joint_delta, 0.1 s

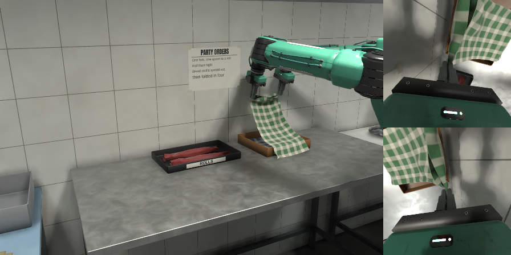R joints 93 13 -93 57 83 -79 -42, 801 -80 268, 26 -2 -96, 96 -5 26, 2. L joints 99 13 -107 55 96 -71 -51, 814 97 267, 27 -2 -96, -96 6 -27, 3. Torso joints 749. Base. Camera -490 1156 567, 85 -45 -27, -48 -88 -3

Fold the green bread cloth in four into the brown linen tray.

R494489500474491514488502 L490493502481490516493501 B500500500
